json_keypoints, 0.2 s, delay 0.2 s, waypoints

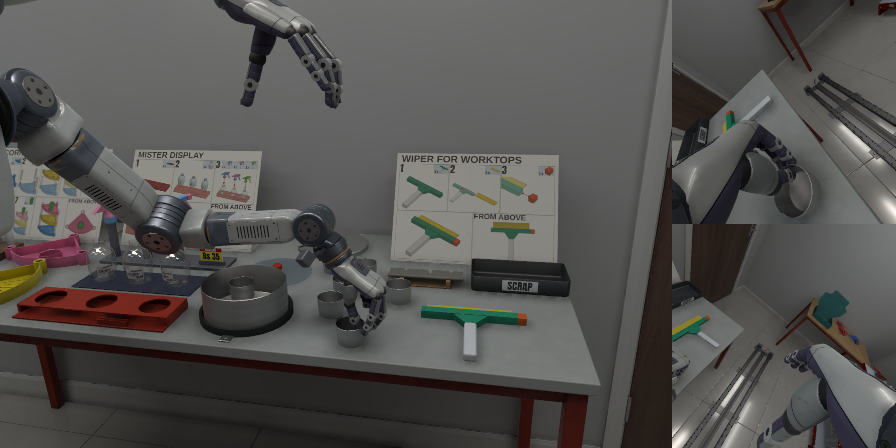R 582 113 508, 0 0 -100, 100 0 0, 96, tips 15 -12 123, 21 106 124, 4 106 125, -13 107 122, -28 104 102. L 634 347 41, -3 1 -100, -99 12 3, 0, tips 15 -37 125, 24 -51 126, 7 -53 126, -10 -40 66, -22 -39 60. Base. Camera 788 -594 583, -20 92 -33, 98 20 -4
{"right": {"points": [581.6, 112.9, 627.7, 523.6, 112.9, 507.7, 639.6, 112.9, 507.7], "thumb": [14.9, -12.0, 123.1], "index": [21.1, 105.6, 124.2], "middle": [3.9, 106.3, 125.3], "ring": [-12.6, 106.7, 121.6], "little": [-28.2, 104.3, 102.2]}, "left": {"points": [638.4, 346.8, 160.5, 624.4, 348.6, 40.9, 644.2, 346.3, 40.2], "thumb": [15.2, -37.5, 124.9], "index": [24.2, -51.4, 125.6], "middle": [6.6, -52.9, 125.9], "ring": [-10.0, -40.4, 65.9], "little": [-21.5, -39.1, 59.7]}, "base": [0.0, 0.0, 0.000]}

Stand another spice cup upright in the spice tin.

{"right": {"points": [581.1, 112.9, 627.5, 523.2, 112.8, 507.5, 639.2, 112.8, 507.5]}, "left": {"points": [634.8, 347.5, 187.3, 620.7, 349.3, 67.7, 640.6, 347.0, 67.0], "thumb": [16.1, -46.7, 121.3], "index": [22.2, -45.4, 122.6], "middle": [5.6, -49.1, 123.1], "ring": [-10.0, -40.4, 61.8], "little": [-20.0, -39.1, 55.5]}}
